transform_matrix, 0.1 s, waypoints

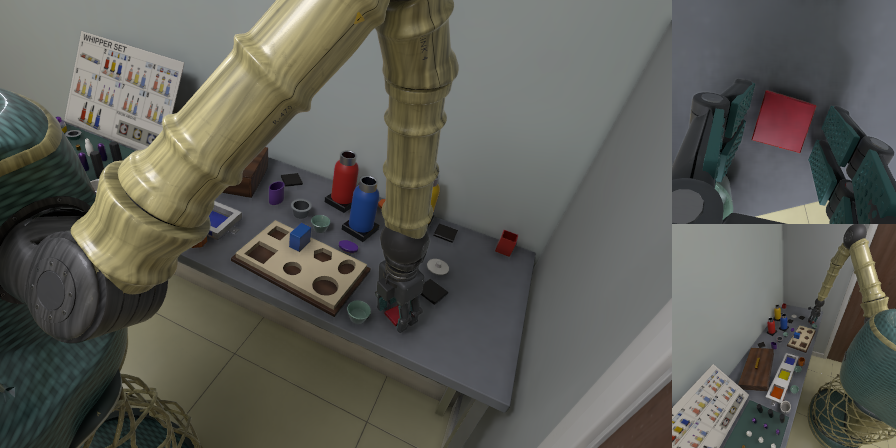R 503 -516 30, 16 -8 -98, -45 -89 0, 56. Base. Camera -137 -627 765, 71 32 -63, 48 -87 10
matrix: 0.879 -0.448 0.163 0.503 -0.442 -0.894 -0.077 -0.516 0.181 -0.004 -0.984 0.030; gripper: 0.056
base: 0.000 0.000 0.000

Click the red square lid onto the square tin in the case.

matrix: 0.882 -0.441 0.165 0.504 -0.434 -0.898 -0.077 -0.516 0.182 -0.004 -0.983 0.027
